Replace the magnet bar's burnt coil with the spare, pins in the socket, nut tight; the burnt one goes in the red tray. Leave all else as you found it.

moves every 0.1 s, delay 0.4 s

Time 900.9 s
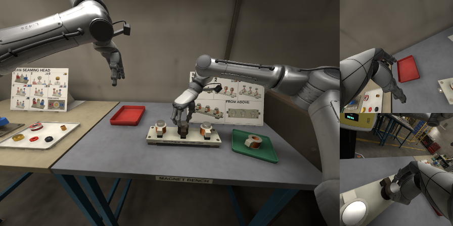C529 R515575363499600501426499433029t515526634i527572635m507571635r489547560e600527328 L448529374500600500521500402103t509510633i525388635m506387635r489387631e391515295

R501498498500467498500t503528491
R501499498500481498500t503528491
Rt503528491
Rt503528491
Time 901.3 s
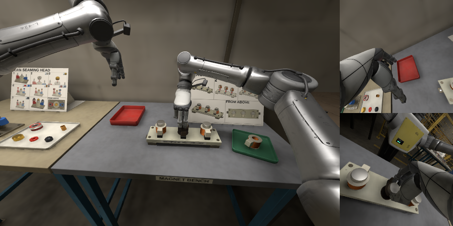C529 R516575363498600500488500401029t515526634i527572635m507571635r489547560e583529336 L448529374500600500521500402103t509510633i525388635m506387635r489387631e391515295

Rt503528491
R500498498501501498500t502520494i498489497m499493497
R500498499501503498500t500506499i499497499m500498499
R500499499500508499500t500499500i500501500m500501500
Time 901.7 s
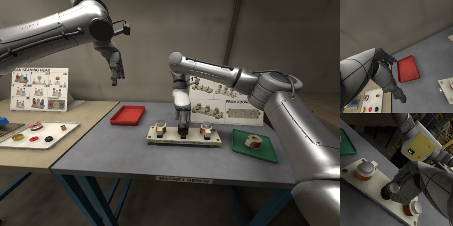C529 R516575363499600499505499400029t515526634i527572635m507571635r489547560e579530337 L448529374500600500521500402103t509510633i525388635m506387635r489387631e391515295

R500499499500517499500e507497497
R500498499500527499500i500501500m500501500
R501498499501539499500t500500499i500501500m500501500
R501498500501549500500t500498500i500503500m500503500e538493484
R501498500500554500500t499494500i500508500m500508500r500498504
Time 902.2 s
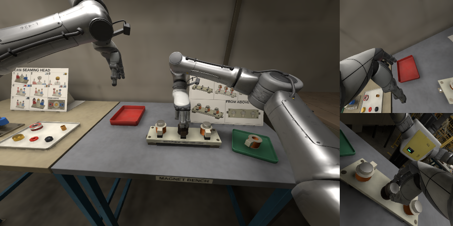C529 R515575363499600500497499400032t514524634i527573635m507572635r489547560e581529337 L448529374500600500521500402103t509510633i525388635m506387635r489387631e391515295

R501498499500555500500i499507500m500508500r500499505e543488474
R501498499500555501500t500498500r500499506
R500498500501555501500t500501500r500499506e537481468
R500498500501556501500m500501501
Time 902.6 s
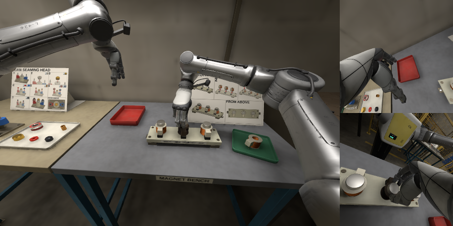C529 R515575363501600500442501418037t514522634i527576635m507574635r489547560e595526330 L448529374500600500521500402103t509510633i525388635m506387635r489387631e391515295

R500498499501555500500r500499504
R500499498501551501500r500499502e513473474
R500499498501547501500
R500499498501546501500
